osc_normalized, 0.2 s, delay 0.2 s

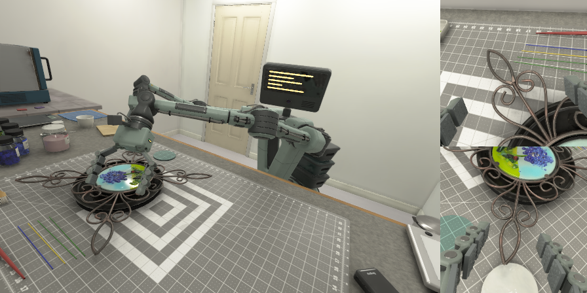R 748 -84 105, 14 69 -71, 98 -21 -1, 64. L 819 300 100, 39 60 -70, 84 -55 0, 116. Camera 777 756 403, -41 -83 -39, -91 40 11

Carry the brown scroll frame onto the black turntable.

[-0.010, -0.044, 0.071, 0.000, 0.000, 0.000, -0.10, -0.024, -0.040, 0.074, 0.000, 0.000, 0.000, -1.00]
